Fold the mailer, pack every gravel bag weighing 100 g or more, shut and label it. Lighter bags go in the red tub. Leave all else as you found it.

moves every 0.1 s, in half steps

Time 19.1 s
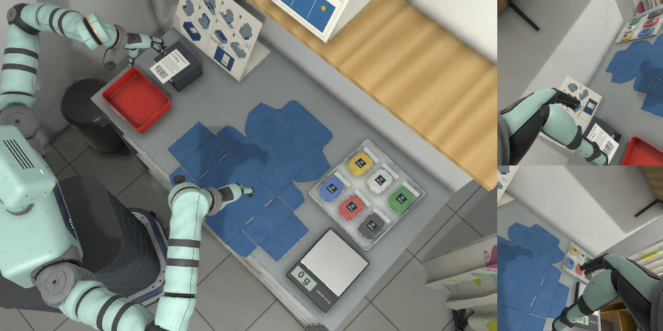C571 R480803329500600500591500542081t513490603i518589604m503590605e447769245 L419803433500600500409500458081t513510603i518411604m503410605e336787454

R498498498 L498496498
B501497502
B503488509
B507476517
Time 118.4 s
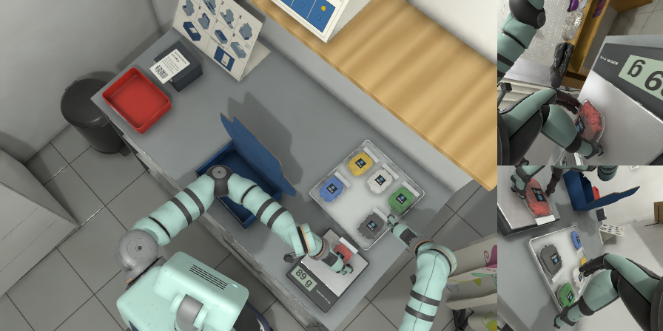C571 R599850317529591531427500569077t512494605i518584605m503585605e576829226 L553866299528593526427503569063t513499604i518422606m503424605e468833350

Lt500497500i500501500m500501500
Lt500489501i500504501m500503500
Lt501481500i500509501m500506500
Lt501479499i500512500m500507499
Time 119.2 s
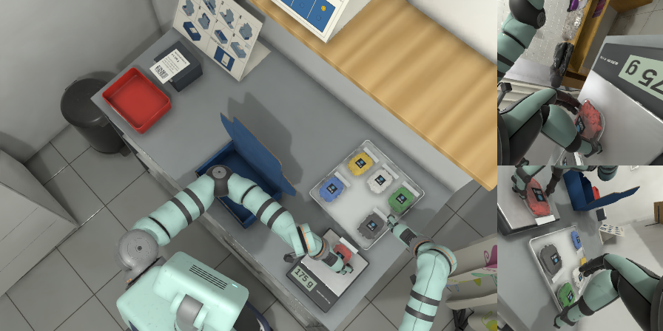C571 R599850317529591531427500569077t512494605i518584605m503585605e576829226 L553866299528593526427503569060t513497605i517423606m503425605e468833350

Rt500502500i500498500m500499500 L498450502
Rt500506501i500496501m500498500 L493406505
Rt500502500i500499500 L472402516496500499500
Rt500503500i500498500m500498500 L448422534492500498500
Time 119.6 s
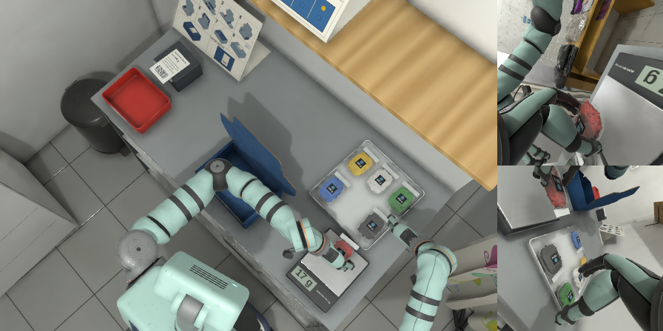C571 R600850317529591531427500569072t513498605i518582606m503583605e576829226 L551852301528593525427504569060t513496605i517423606m503425605e467824353

Rt500510501i500494500m500496500 L427452552491498496500
Rt500499500i500501500m500499500 L415478563489498496500
Rt500507500i500497500m500496500 L410490566486498497500
Rt500495499i500502499m501500500 L408494566488498499500e392522544
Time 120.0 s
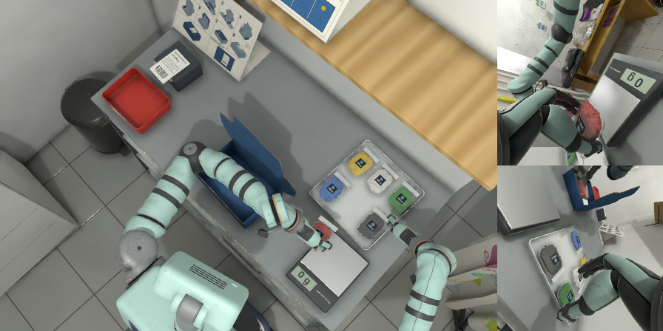C571 R599850317529591531427500569066t513502605i518580606m503581605e576829226 L534845314531593517427512567060t513496605i517423606m503425605e448823366

Rm501500500 L408496564488498497500e386520535
Rm500501500 L410496564488498497500e378512527
L410496566488498497500
L408496566488498497500
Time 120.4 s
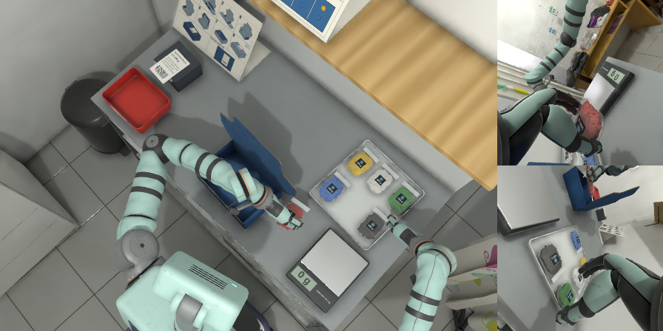C571 R599850317529591531427500569069t512498605i518580605m504580605e576829226 L515844328534594509426520565060t513496605i517423606m503425605e421826372

L408498564486498499500
L410496564486498499500
L412496567488496497500t499481499
L412496567490492498500
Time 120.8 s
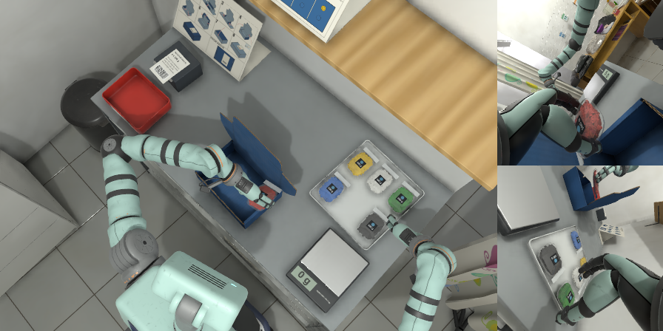C571 R599850317529591531427500569069t512498605i518580605m503580605e576829226 L495844342536593501426528561060t513496605i517423606m503425605e393823369

L412498567492488500500
L411500569493484503500
L414500567497480503500
Re501500506 L418500566499476506500e433468451
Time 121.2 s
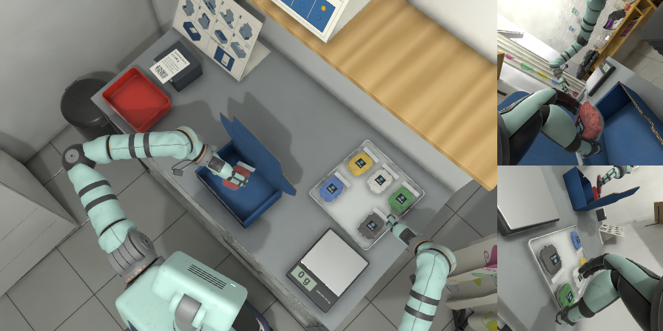C571 R599850317529591531427500569069t512498605i518580605m503580605e576829226 L477844357536593500419531550060t512496605i517424606m503425605e372812358

Re498508508 L418502566500472508500e442504455
Re498506508 L420504569502468509500e448522458
L422502567504464509500
L425500562506462511500
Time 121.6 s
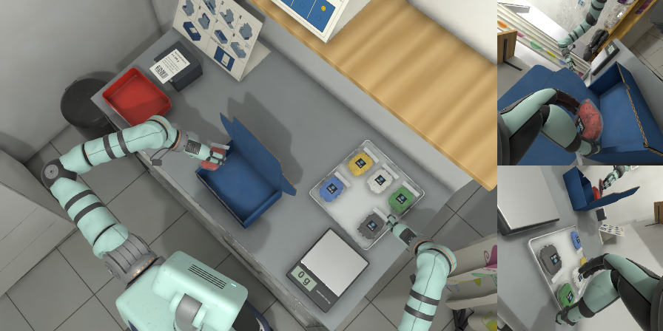C571 R599850317529591531427500569069t512498605i518580605m503580605e576830227 L460845373530595509408526530060t512496605i517424606m503425605e360816349

L430502560506462511500
L432502561506462511500
L432502561506462511500
L432502561508462512500
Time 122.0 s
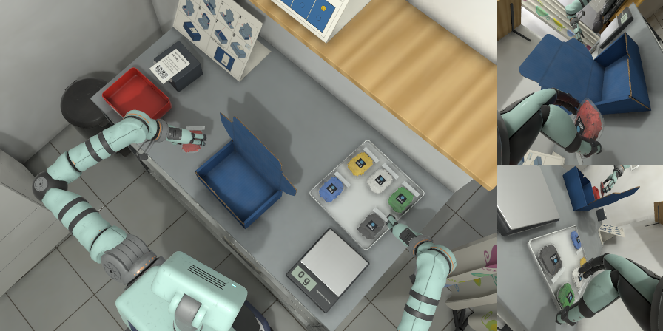C571 R599850317529591531427500569069t512498605i518580605m503580605e576830227 L446846385520596518402519507060t512496605i517424606m503425605e353819342

L432502561506462510500
L431502563506462510500
L431502563506462511500
L432502561506462511500
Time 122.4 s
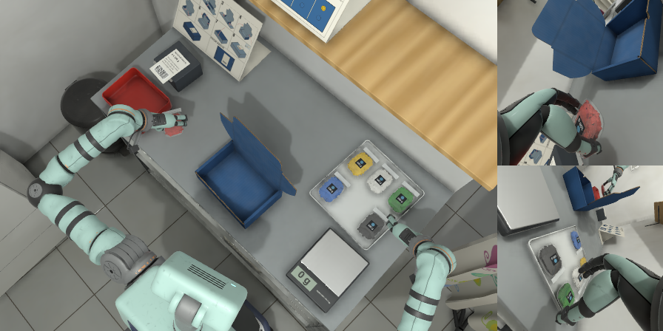C571 R599850317529591531427500569069t512498605i518580605m503580605e576830227 L430847401505596526403512477060t512496605i517424606m503425605e351820338

L432502561506462511500
R493498503 L432502561508462512500t502481499i500512500
R464506525497502503500 L432502561508464510500e502480502
R432512551494506507500 L431502563506464510500
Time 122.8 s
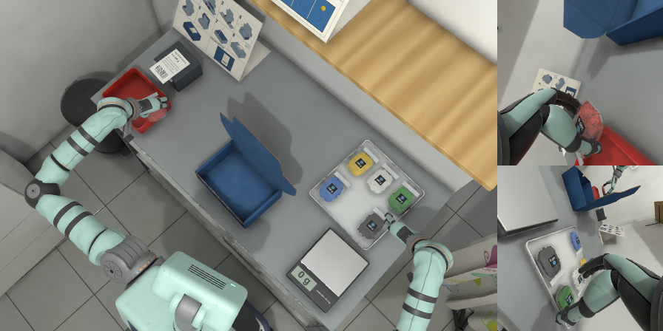C571 R596851320528591530428500569069t512498605i518580605m503580605e576830228 L415848415491595529412506452060t512496605i518424606m503425605e350817338

R419516562494506507500 L429504562506462511500
R416518566494504507500 L432510561508462512500
R417516564496506507500 L447532546507470508500
R417516562496506507500 L465552529505480505500
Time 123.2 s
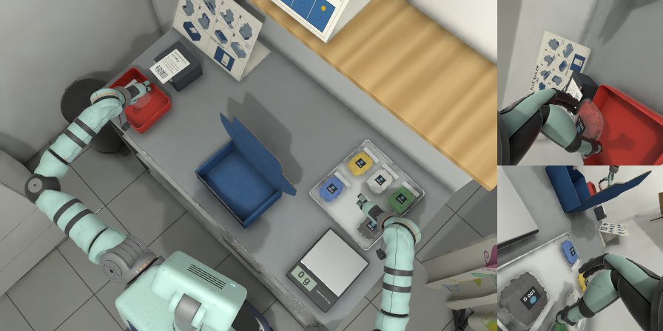C571 R577856335524594524431499573069t512498605i518580605m503580605e572832240 L401852428478593528427503432060t513496605i518424606m503425605e352814340

R417514562496504507500 L481564514503490505500
R417516564494504509500 L491570502
R417516564494506509500 L495572497
R422514557496506507500 L497566495
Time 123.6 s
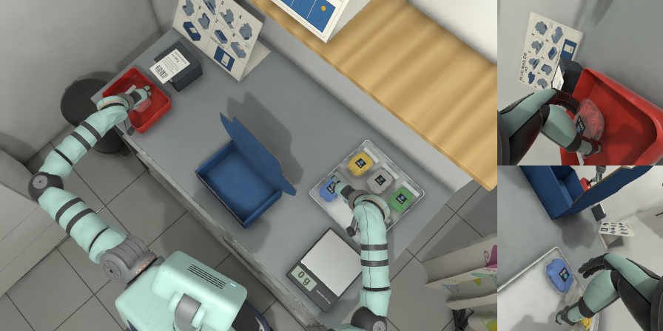C571 R559860349519596518434499575069t512498605i518580605m503580605e565833254 L398868430475593528430502428060t513496605i518424606m503425605e353817341

R452508533 L499538496
R484500507
hold
hold
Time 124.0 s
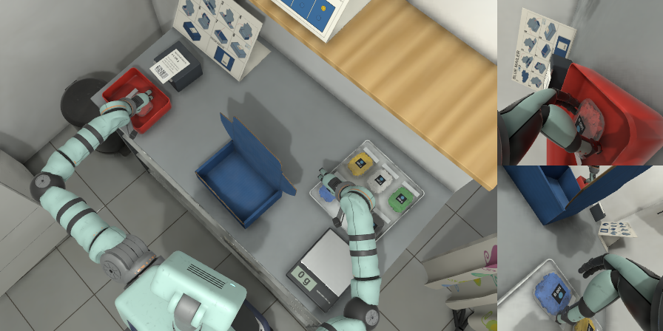C571 R553861354518597518435498576069t512498605i518580605m503580605e563833259 L398873430474592528430502428060t512497605i518424606m503425605e353818341

R500498498
hold
Lt500490500i500506500m500503500
Lt499500500i500501500m500501500
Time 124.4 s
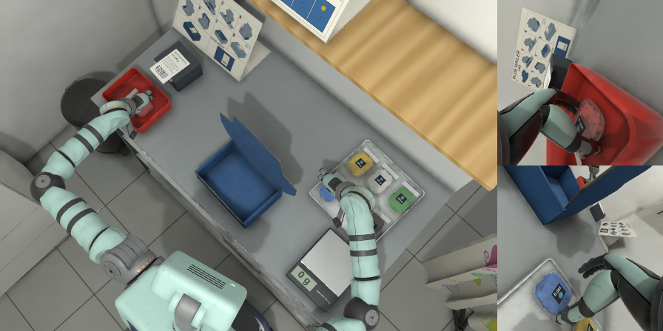C571 R553862354518597518435498576069t512498605i518580605m503580605e563833259 L398873430475593528430502428060t512497605i518424606m503425605e353819341

Lt500501500i500499500m500499500
Lt500501500i500498500m500498500
Lt500501500i500498500m500497500
Lt500502500i500497500m500497500
Lt501506500i500494500m500493500
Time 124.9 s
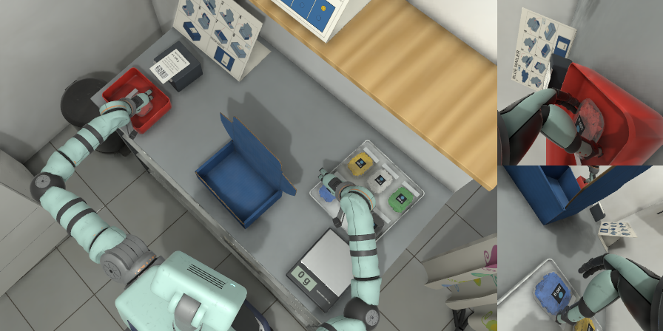C571 R553862354518597518435498576069t512498605i518580605m503580605e563833259 L398874430475593528430503428067t512500604i518420605m503422605e353819341

Li500496500
hold
Lt500501500
L501478496
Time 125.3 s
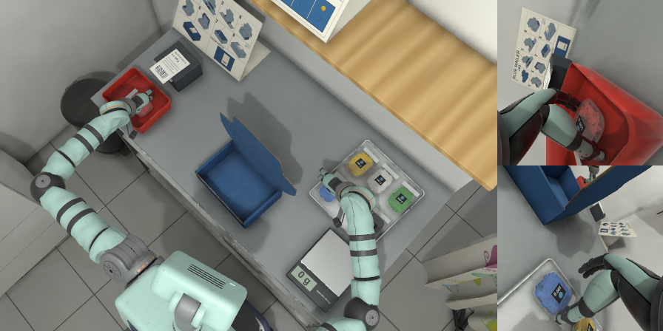C571 R553862354518597518435498576069t512498605i518580605m503580605e563833259 L398873430475593528430502428076t513505604i518417605m503416605e353819341

L500448498
L500424498
L499418496
L499420496
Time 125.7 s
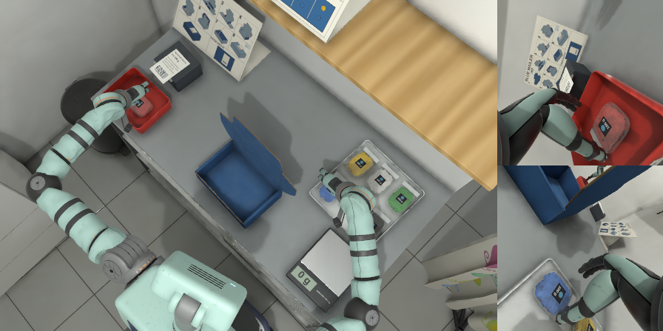C571 R553862354518597518435498576069t512498605i518580605m503580605e563833259 L398858430475593528430503429076t513505604i518417605m503416605e352815340

L500420498
L500436498
L501468496
hold
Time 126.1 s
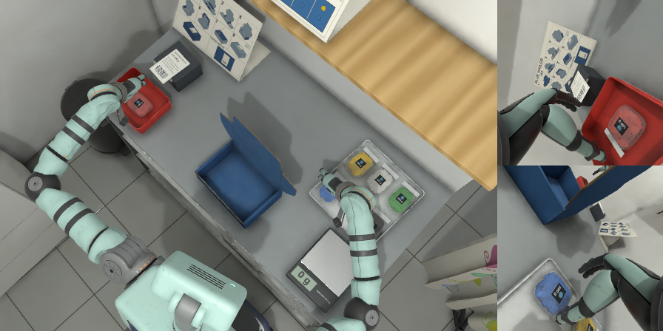C571 R553862354518597518435498576069t512498605i518580605m503580605e563833259 L398848430475593528430503429076t513505604i518417605m503416605e352812340

hold
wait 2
L501496496
L503494495
hold
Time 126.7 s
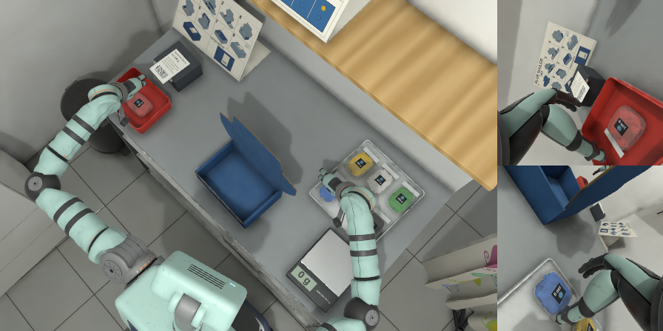C571 R553862354518597518435498576069t512498605i518580605m503580605e563833259 L399848430475593528430503428076t513505604i518417605m503416605e352812341

L501496496
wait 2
R500514498
R502532498
R504540499
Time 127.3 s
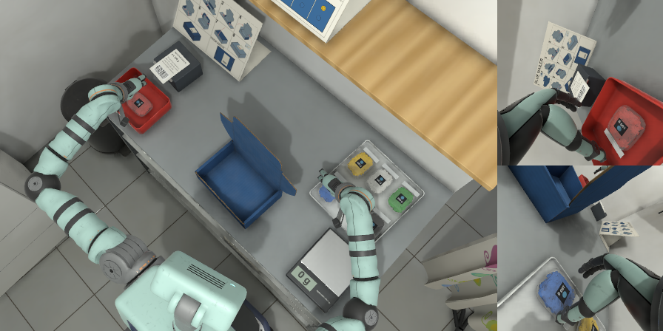C571 R553865354518597518435498576069t512498605i518580605m503580605e562835258 L399848430475593528430503428076t513505604i518417605m503416605e352812341

R505536495
R515522479
R526504467
R515498479
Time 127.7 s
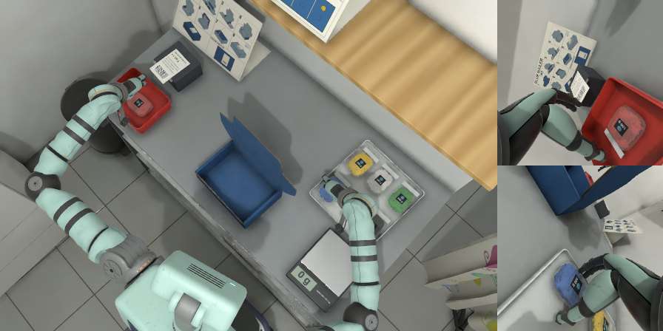C571 R556871351518597518435498576070t512498605i518581605m503580605e563839255 L399848430475593528430503428076t513505604i518417605m503416605e352812341

R498500500
R495510505
R498518502i500500501
R500514498
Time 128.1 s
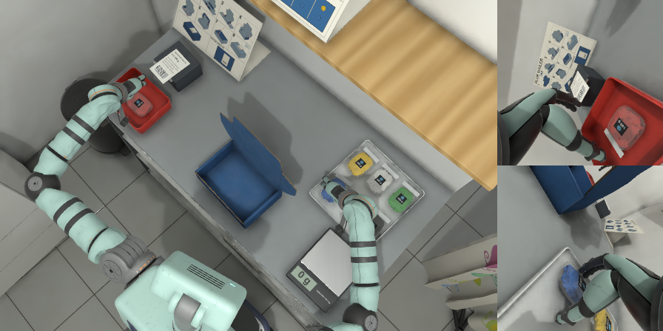C571 R556873351518597518435498576071t512498605i517582605m503581605e562840255 L399848430475593528430503428076t513505604i518417605m503416605e352812341

Ri501498501
R501500496
hold
hold
hold
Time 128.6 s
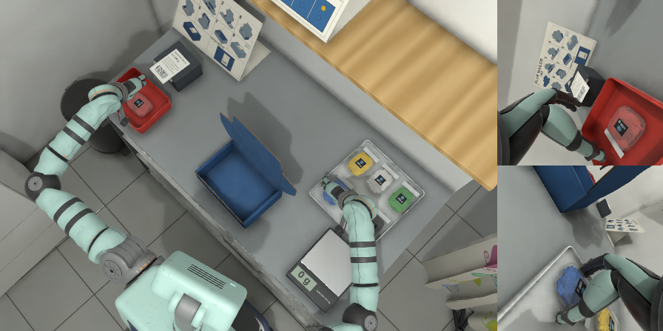C571 R556874351518597518435498576070t513498605i518580606m503581605e562840255 L399848430475593528430503428076t513505604i518417605m503416605e352812341

R501498496
hold
R501496496
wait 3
Rt500504500i499497500m500495500
hold
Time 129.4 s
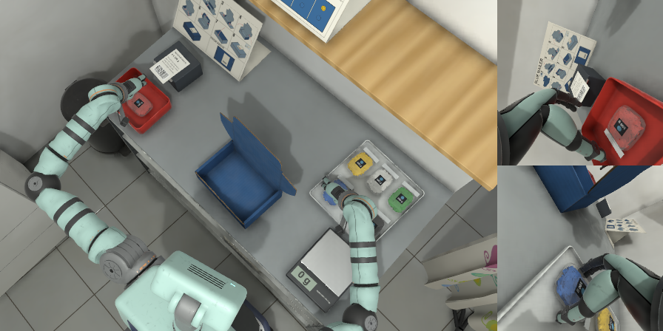C571 R556874351518597518435498576066t513500605i518579606m503579605e562840255 L399848430475593528430503428076t513505604i518417605m503416605e352812341

Rt500504500i500497500m500495500
Rt500499500i500497500m500499500
hold
Ri500500499
Rt500508500i500498500m500497500
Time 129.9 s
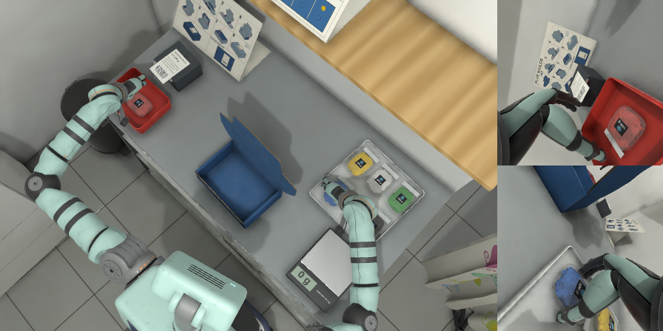C571 R556874351518597518435498576065t513499605i518576606m503577605e562840255 L399848430475593528430503428076t513505604i518417605m503416605e352812341

Rt501516500i500493500m500495500
Rt501522500i500489501m500493500
Rt500519500i500488501m500492500
Rt500520499i499486500m500490499
hold
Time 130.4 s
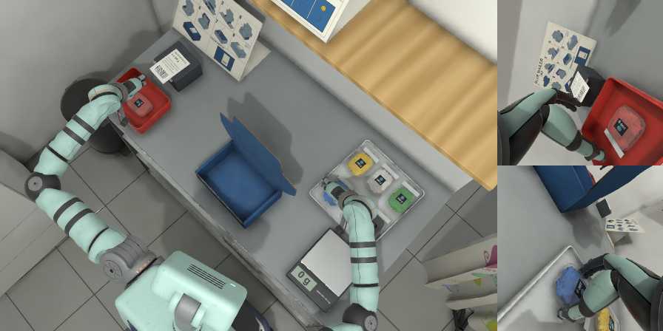C571 R556874351518597518435498576060t513503605i518576606m503576605e562840255 L399848430475593528430503428076t513505604i518417605m503416605e352812341

hold
R499452496i500488500
R499412487
R499416459500498500500
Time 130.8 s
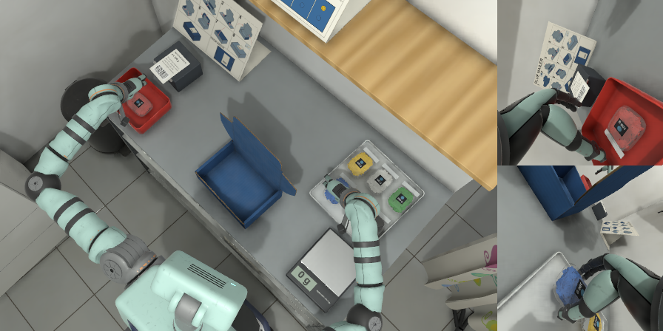C571 R556863349518597518435498576060t513503605i518575606m503576605e564836255 L399848430475593528430503428076t513505604i518417605m503416605e352812341

R499442428500496500500
R500468408500494500500
R500488398500494502500
R498494395498494502500
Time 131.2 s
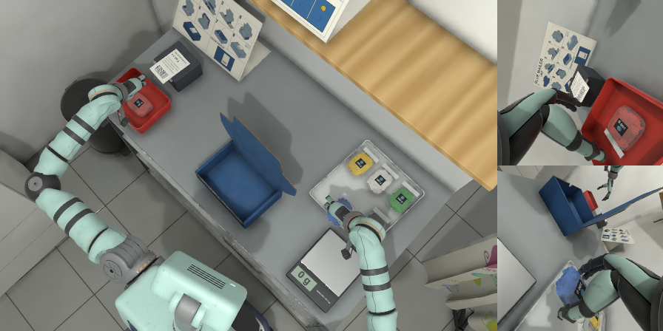C571 R556857329518596519432498574060t513503605i518575606m503576605e572834238 L399848430475593528430503428076t513505604i518417605m503416605e352812341

R499496393498494502500
R499498393498494502500
R498500395498492502500
R498510407
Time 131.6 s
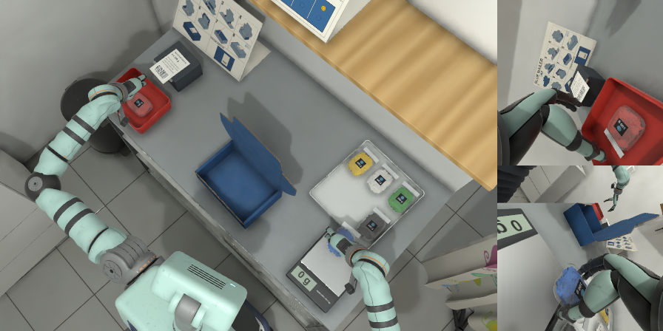C571 R555857307517597520429498570060t513503605i518575606m503576605e576833217 L399848430475593528430503428076t513505604i518417605m503416605e352812341

R498524426498496502500
R499538457498496502500
R501544484
R501530496
